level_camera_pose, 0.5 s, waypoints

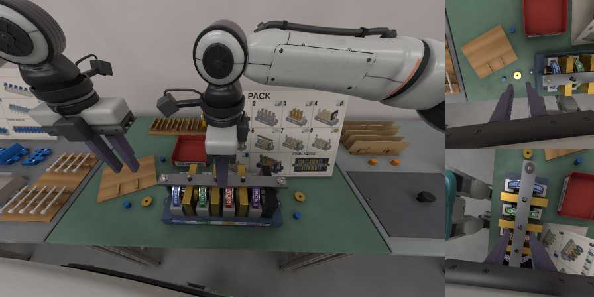R -1 309 214, 0 100 0, 3 0 100, 46. L -236 288 220, 0 100 0, 100 0 4, 30. Base. Head 10 46. Camera 477, 0 72 70, 100 0 0
R500577303500600500503500600046 L441572305500600500600500504030 B500500500 E500500

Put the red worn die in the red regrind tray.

R500584303500600500503500600046
